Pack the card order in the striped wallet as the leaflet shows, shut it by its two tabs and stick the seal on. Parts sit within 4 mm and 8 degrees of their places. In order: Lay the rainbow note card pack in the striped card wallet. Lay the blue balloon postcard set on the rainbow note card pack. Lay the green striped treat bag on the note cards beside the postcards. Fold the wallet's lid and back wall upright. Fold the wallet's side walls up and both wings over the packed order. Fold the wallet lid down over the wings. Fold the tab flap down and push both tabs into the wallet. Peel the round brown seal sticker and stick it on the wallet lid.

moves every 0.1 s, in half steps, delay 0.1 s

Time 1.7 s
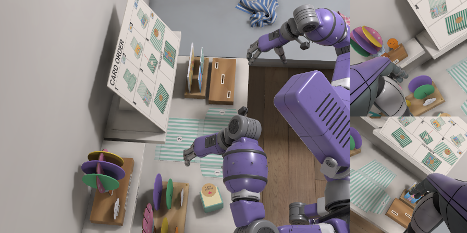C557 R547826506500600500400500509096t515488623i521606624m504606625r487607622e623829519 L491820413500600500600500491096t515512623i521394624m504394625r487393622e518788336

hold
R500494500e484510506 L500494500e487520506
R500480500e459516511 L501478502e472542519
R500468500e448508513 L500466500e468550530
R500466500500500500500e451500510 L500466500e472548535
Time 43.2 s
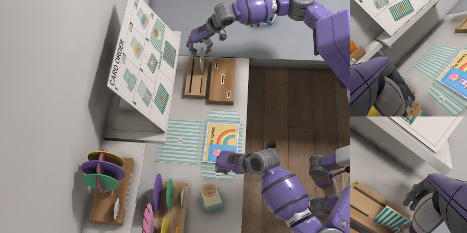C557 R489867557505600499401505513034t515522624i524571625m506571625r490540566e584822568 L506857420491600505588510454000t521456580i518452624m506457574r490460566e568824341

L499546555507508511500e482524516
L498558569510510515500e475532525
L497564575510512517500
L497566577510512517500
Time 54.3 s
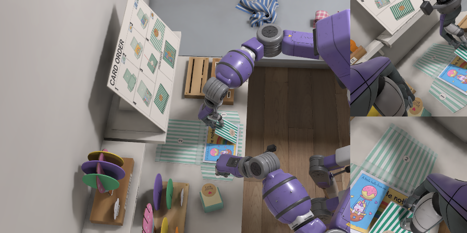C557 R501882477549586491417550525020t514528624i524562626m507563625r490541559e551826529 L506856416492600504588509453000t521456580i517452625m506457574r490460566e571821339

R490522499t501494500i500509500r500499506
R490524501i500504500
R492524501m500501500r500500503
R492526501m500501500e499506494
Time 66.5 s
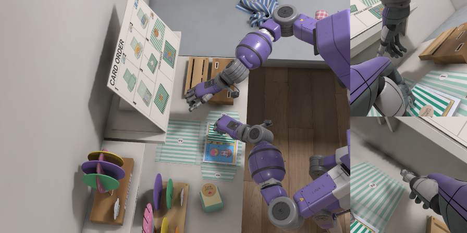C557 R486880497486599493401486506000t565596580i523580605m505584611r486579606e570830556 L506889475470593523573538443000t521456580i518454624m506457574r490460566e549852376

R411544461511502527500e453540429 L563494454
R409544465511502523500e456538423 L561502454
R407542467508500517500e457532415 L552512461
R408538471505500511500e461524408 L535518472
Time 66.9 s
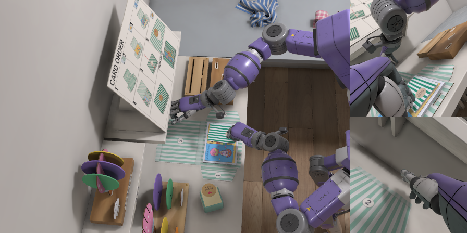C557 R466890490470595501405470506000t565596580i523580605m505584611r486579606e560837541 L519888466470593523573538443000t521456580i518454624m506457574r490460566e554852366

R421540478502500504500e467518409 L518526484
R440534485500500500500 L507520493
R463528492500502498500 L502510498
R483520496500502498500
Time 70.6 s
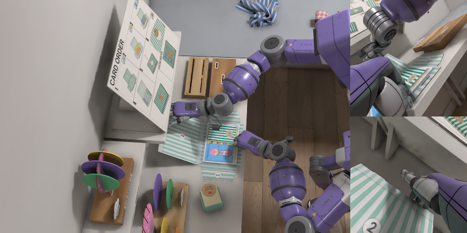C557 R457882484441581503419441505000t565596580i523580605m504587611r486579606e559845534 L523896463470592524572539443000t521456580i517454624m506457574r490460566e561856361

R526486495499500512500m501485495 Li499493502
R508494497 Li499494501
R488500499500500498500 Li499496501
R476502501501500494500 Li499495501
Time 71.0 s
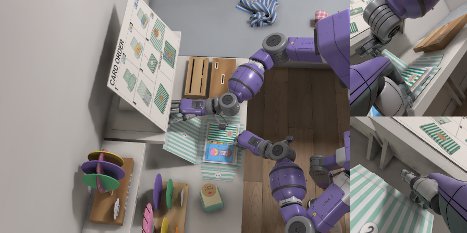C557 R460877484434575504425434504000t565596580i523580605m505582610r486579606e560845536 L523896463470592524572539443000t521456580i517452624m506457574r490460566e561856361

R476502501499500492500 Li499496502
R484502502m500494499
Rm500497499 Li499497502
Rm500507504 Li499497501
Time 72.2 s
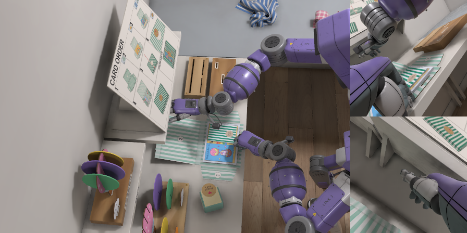C557 R456878484437578504422437505000t565596580i523580605m505584611r486579606e558844534 L523896463470592524572539443000t521456580i517453624m506457574r490460566e561856361

Li499497501
R499504506500500498500 L496514500i499495502
R497508512498500496500 L496502500i499495501
R497514525491498491500 L495490509i499496501
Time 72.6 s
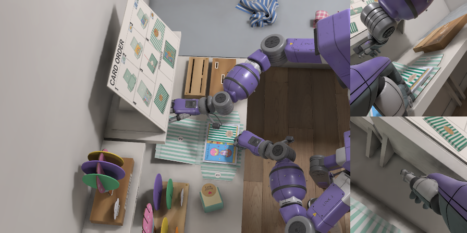C557 R456878484438578504422438505000t565596580i523580605m505584611r486579606e558844534 L523896463470592524572539443000t521456580i517452625m506457574r490460566e561856361

R497520541484498486500e509488527 L495476521500500500500
R500522550480500482500e512486533 L495470541502500504500i500499500
R504524552475500481500e516488534 L492474567503500506500i500501500e465512563
R510520545472498481500e519488536 L486482580503500506500e463514575
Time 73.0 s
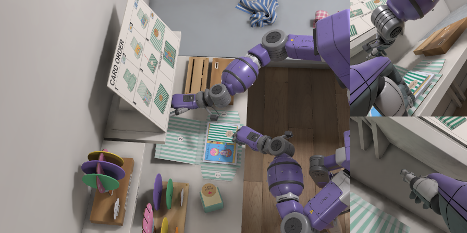C557 R456882492445584495417446510000t565596580i523580605m505584611r486579606e560843539 L522892467470592524572539443000t521456580i517452625m506457574r490460566e557856365

R515516540470498482500 L479494577505500505500e473516572
R519514536470500482500 L474504566
R518512534470500484500 L467512556504500503500
R518512530470500486500 L467516544504500503500
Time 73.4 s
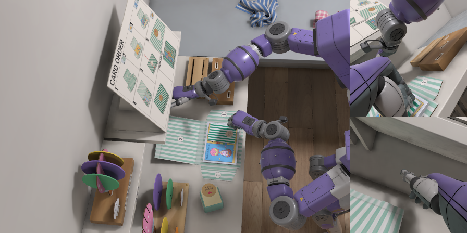C557 R460886501459587473409463521000t565596580i523580605m505584611r486579606e565840548 L517891485466590527571543444000t521456580i517452625m506457574r490460566e550860383

R516512528474500485500 L475516529502500504500
R513510523480500488500 L486510516
R508506515485500492500
R505504507
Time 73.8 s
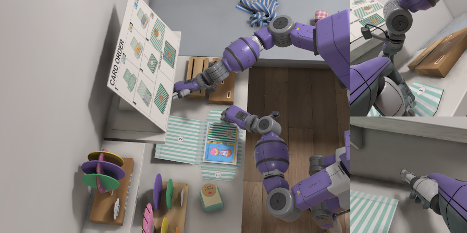C557 R463888505466585459407475526000t565596580i523580605m505584611r486579606e568838551 L512893491465589528570545445000t521456580i517452625m506457574r490460566e550862387

hold
R500500500500500500500
hold
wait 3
R504500498
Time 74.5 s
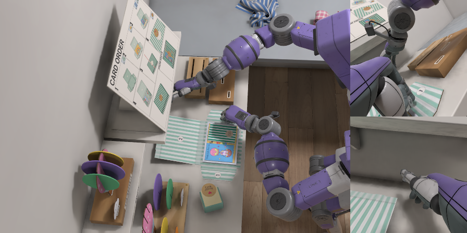C557 R463888506467584456406477527000t565596580i523580605m505584611r486579606e568837552 L512893491465589528570545445000t521456580i517452625m506457574r490460566e550862387

hold
hold
hold
Rt499500500i500503502m500501501
Rt498502498i501517508m500510506r500503503
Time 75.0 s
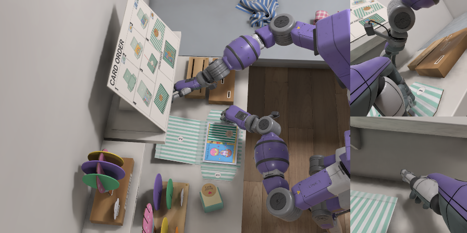C557 R464888506467584456406477527000t564596580i523581605m505584611r486579606e568837552 L512893491465589528570545445000t521456580i517452625m506457574r490460566e550862387

Rt495505497i502537508m499532509r499520509
Rt494506497i503550496m499550502r498541508
Rt495505496i502539489m499551490r497555493
Rt495504497i501522487m500534485r497541486
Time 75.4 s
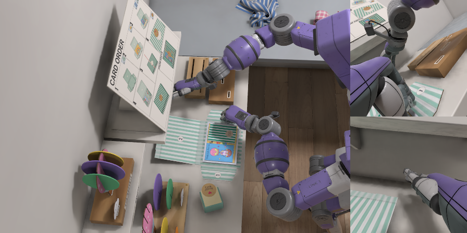C557 R464888506467584456406477527011t560601577i526627610m504627619r485610616e568837552 L512893491465589528570545445000t521456580i517452625m506457574r490460566e550862387

Rt497502499i501509492m500517487r499519488
Rt498500501i499501500m500505495
Rt501492507i494479517m499480513r500491506
Rt497479512i490446528m499431519r502454518
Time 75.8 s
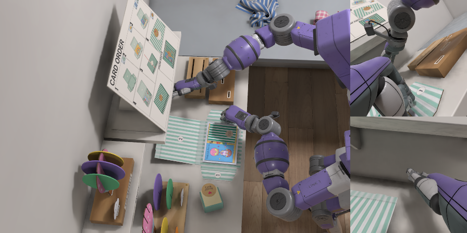C557 R464888506467584456406477527027t556603576i526639602m504651605r483639603e568837552 L512893491465589528570545445000t521456580i517452625m506457574r490460566e550862387

Rt488465512i493421521m501401487r505413498
Rt474457503i497431507m503420458r507415460
Rt471461494i500458497m502462456r505450449
Rt479475495i501485497r502487465
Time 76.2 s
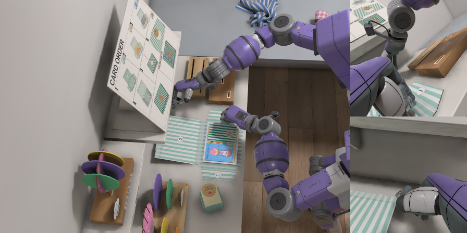C557 R464888506467584456406477527000t538564587i517558627m505547590r489544588e568837552 L512893491465589528570545445000t521456580i517452625m506457574r490460566e550862387

Rt489487497i501495498m500498493
Rt495497497m500500495r500500496
R498502500498498498500t499498497 L500502500
R494504499496496497500t499499498i500497499 L500508500
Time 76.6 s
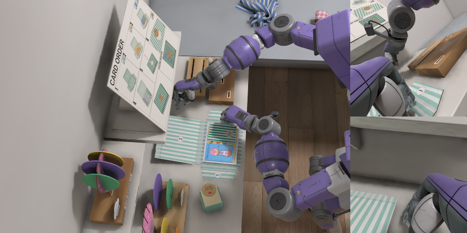C557 R464889506468584456406478527000t522545582i518548624m506544575r490540567e568837552 L512893491464589528570545445000t521456580i517452625m506457574r490460566e550862387

R492506497493494493500 L500512500
R490508499491494489500t499500499 L500510500
R486508502491492489500 L500508500
R482508500489492489500 L502508500
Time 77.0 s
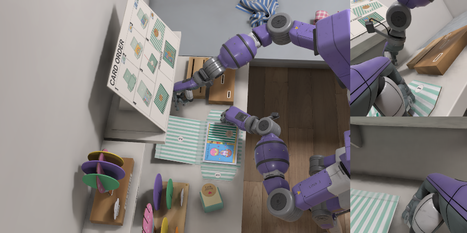C557 R462890505476583449404486523000t521544580i518545623m506544574r490540566e564832549 L512895491465589528570545445000t521456580i517452625m506457574r490460566e551863387

R478510501486492488500i500501500 L502508500
R478514499484488484500 L500510500
R487520492484488488500i500500501 L500512500
R494526485489492491500 L502516498e500500498
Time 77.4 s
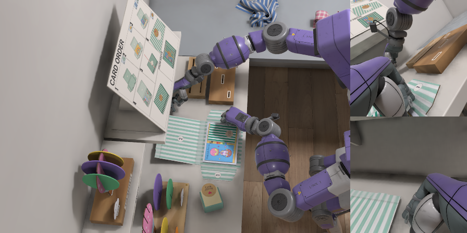C557 R458892505487579440402497517000t521544580i518546623m506544574r490540566e560837542 L512896491464589528570546445000t521456580i517452625m506457574r490460566e551863387

R508524481496496497500 L502518498
R522518479i500501500 L500518498
R532510484500500500500i500501501 Li500502499
R536504483i500501500e519478540
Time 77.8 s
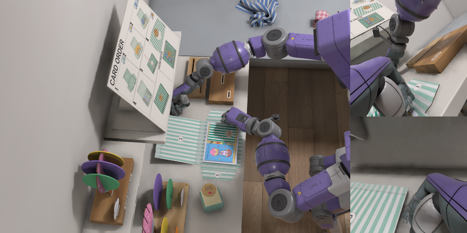C557 R462896500490577437401500515000t521544580i518547624m506544574r490540566e561841542 L513896490464589529569547445000t521456580i517450625m506457574r490460566e551863387

R538502483i500499500
R540502483i500499500 Li501506498
R538502485i499500500 Li501505498
R535504488i499501500 Li501506498
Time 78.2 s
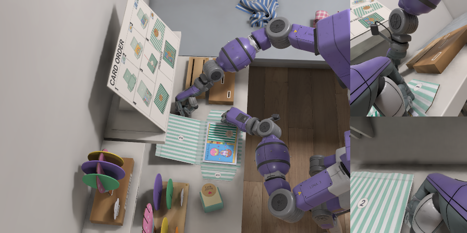C557 R470896497490577437401500515000t521544580i517548624m506544574r490540566e564836548 L513896490464588529569547445000t521456580i517450625m506457574r490460566e551863387

R531504490 Li501504499
R531502492i499502501
R529502492 Li501504498
R526504495
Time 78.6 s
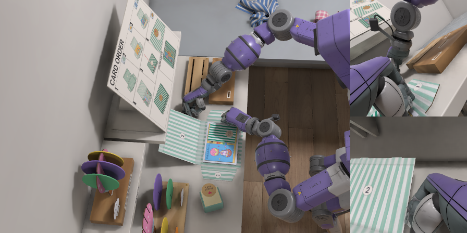C557 R477896495490577437401499515000t521544580i517549625m506544574r490540566e566831552 L513896490464588529569547445000t521456580i517451625m506457574r490460566e551863387

R526502495 Li501505498
R528500495i500498500 L500520500
R521496493i501495499
R514492496i501493498 Li501507498
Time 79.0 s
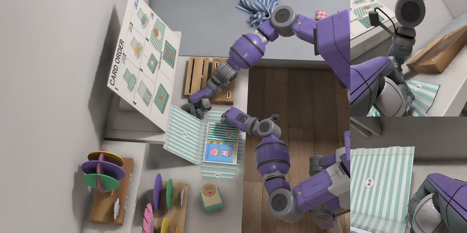C557 R482896494490577437401500515000t521544580i516554626m506544574r490540566e569830556 L512896490463588529569547445000t521456580i517451625m506457574r490460566e551863387

R509490495i501495499 Li501507497
R509490495 Li501506498
R510492497i501493498
R510492497i501492498 Li501505498
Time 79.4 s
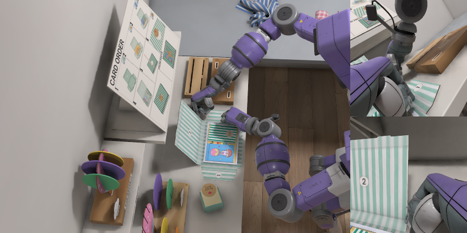C557 R485894494490577437401500515000t521544580i516553626m506544574r490540566e572830558 L512896491463588529569547445000t521456580i517452625m506457574r490460566e551863387

R512494497i501491497
R512496497
R512498499 Li501507497
R514500496
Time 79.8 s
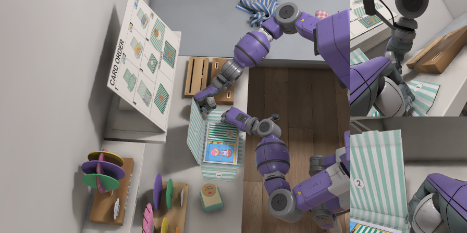C557 R487892493490577437401500515000t521544580i516553626m506544574r490540566e574830560 L513896491464588529569547445000t521456580i517452625m506457574r490460566e551863387

R514504496i502490497
R514506498i502490497
R514508498i502489496 Li501508497
R512510499i501490496
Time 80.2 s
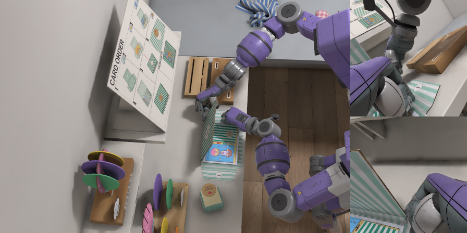C557 R489892493490577437401499515000t521544580i518549625m506544574r490540566e576831561 L512896491463588529569547445000t521456580i517452624m506457574r490460566e551863387

R508508499 Li502509496
R502506500i501492497
R492504501 Li502509496
R482502502i501494498 Li501510496
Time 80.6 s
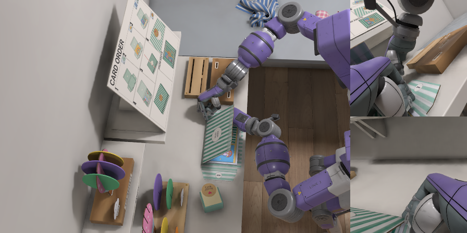C557 R491893493490577437401500515000t521544580i518544623m506544574r490540566e577832562 L512896491463588529569547445000t521456580i518452624m506457574r490460566e551863387

R474502505
R470504506i500498499 Li502511495
R470506506i500499500 Li502511495
R471506508
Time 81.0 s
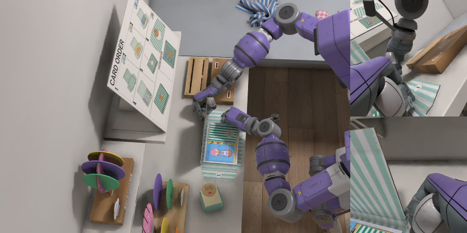C557 R486893493491577437401500514000t521543580i518543623m506544574r490540566e573831559 L512896491463588529569547445000t521456580i518452624m506457574r490460566e551863387

R474504517i500501500 Li502513494
R479498527i499503501e489478493
R490490535e503478506 Li503514494
R499478540i499503501e514484516
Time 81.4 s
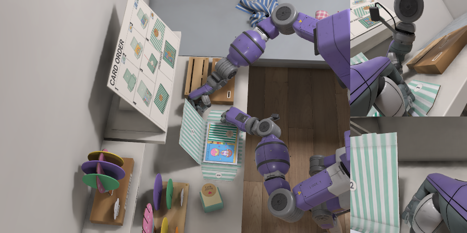C557 R481893497491577437401500515000t521544580i518545623m506544574r490540566e570828557 L512896491463588529569547445000t521456580i517453624m506457574r490460566e551863387

R504484530i500503501
Li502512494
Ri500501500
Li502511495
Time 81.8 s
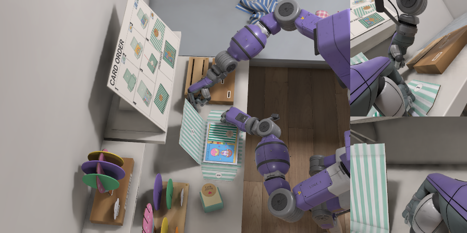C557 R482890502491577437401500515000t521544580i518548624m506544574r490540566e572826559 L512896491463588529569547445000t521456580i519454624m506457574r490460566e551863387

Ri500499500 Li500512494
Ri500498500 Li500512494
R498502502i500498500
R497502504i500501500
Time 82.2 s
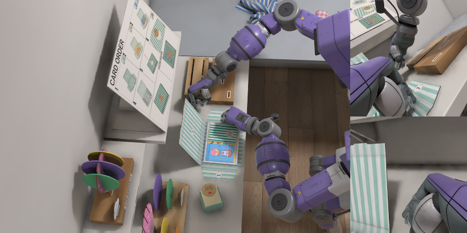C557 R482890502491577437401500515000t521544580i517547624m506544574r490540566e572826559 L513896491464588530569547445000t521456580i519458622m506457574r490460566e551863387

Li502510495
Ri500502501
Li502509496
Li502508496
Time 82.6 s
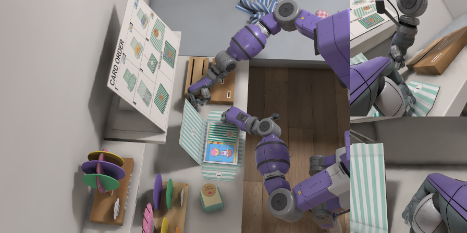C557 R482890503491577437401500515000t521544580i518546624m506544574r490540566e573826559 L513896491464588530569547445000t521456580i518459622m506457574r490460566e551863387

R500500500 L500518496i502507496
R504500500502500500500 L498508496i502507496
R510498501504500500500 L499496494i501505497
R520494502508500499500 L503478490498504498500i500502499
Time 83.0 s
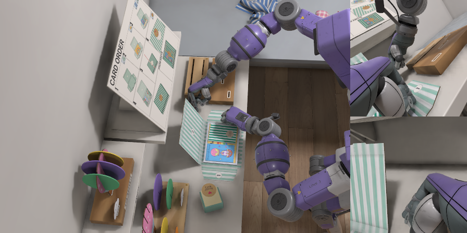C557 R482890503491578438401500515000t521544580i518547624m506544574r490540566e573826560 L513896491464589529570546445000t521456580i519461621m506457574r490460566e551863387

R530488500512500497500 L506460485496510497500i499497502
R540486501516500496500e520476518 L509448473493518495500i498492504
R547484502520500498500 L507446459493526493500i499493503
R551482502522500497500 L504452449495532493500
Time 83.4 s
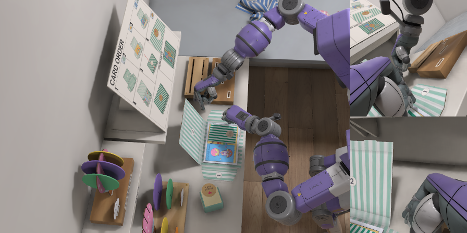C557 R489888503492583445401500515000t521544580i518547624m506544574r490540566e576821563 L514887486470591529565542437000t521456580i518456623m506457574r490460566e548856382

R553484502524498495500 L497462442495534495500i500497501
R549492504524498495500 L486476439498534498500e505420429
R545500505522500497500 L478486438502534500500e508416437
R539510507520500498500 L476492438502534500500e508408451
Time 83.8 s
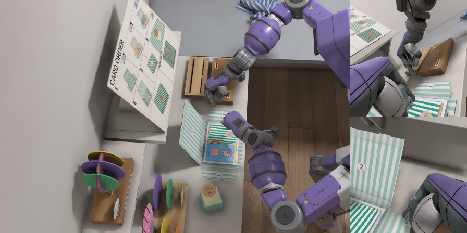C557 R500886505494592461401500515000t521544580i518547624m506544574r490540566e582819567 L513880474479592532548538421000t521456580i518453624m506457574r490460566e548840367

R533512506518498496500 L479492444504534500500
R521514506514498496500 L483494460504526498500
R513514504510500497500 L485498476502514500500
R511514505508500499500 L483498476500510500500
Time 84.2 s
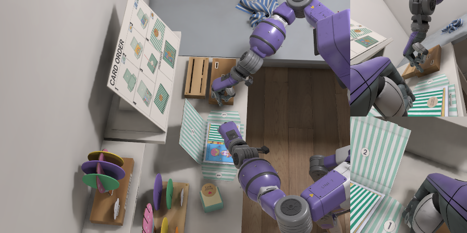C557 R507889507496596473401500514000t521544580i518547624m506544574r490540566e583818568 L509878464487591539530541414000t521456580i518453624m506457574r490460566e547811363

R510512503508500499500 L482496468500510500500e487388562
R510512503508500499500e496496497 L479490462500512502500e501446526
R512516501508500497500 L485496460500518500500e505496493
R514518502510500499500 L482498456500524500500e506506485
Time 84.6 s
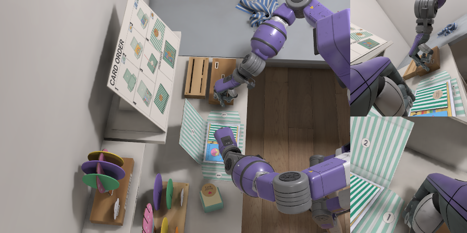C557 R509891507497597477401500514000t521544580i518547624m506544574r490540566e583818568 L506877458489591541522542412000t521456580i518453624m506457574r490460566e546796370

R513516504510500499500 L487500461500520500500e501510492
R506510503506500499500 L493500475500514498500e500504498
R504506501 L497502488
hold
